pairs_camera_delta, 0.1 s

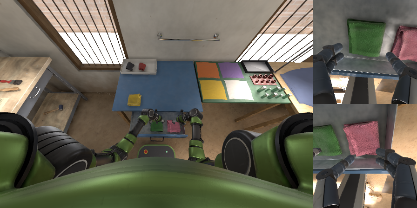R 194 174 941, -9 45 89, 100 5 8, 46, tips 0 -32 146, 12 31 146, -12 31 146. L 2 172 969, -2 45 89, 100 2 1, 93, tips 0 56 145, 12 -55 146, -12 -55 146. Base. Head 0 63. Camera 1705, 0 -45 -89

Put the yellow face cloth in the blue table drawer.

R: position x=+0 y=+0 z=+0 grip=-1 thumb thumb_x=+0 thumb_y=+0 thumb_z=+0 index index_x=+0 index_y=+0 index_z=+0 middle middle_x=+0 middle_y=+0 middle_z=+0 | L: position x=-17 y=-17 z=-26 rotation rx=+0.0 ry=-0.6 rz=+0.3 grip=-7 thumb thumb_x=+0 thumb_y=-3 thumb_z=+0 index index_x=+0 index_y=+3 index_z=+1 middle middle_x=+0 middle_y=+2 middle_z=+1 | base forward=+0 left=+0 turn_left=+0.0 | head pan=+0.1 tilt=+0.0
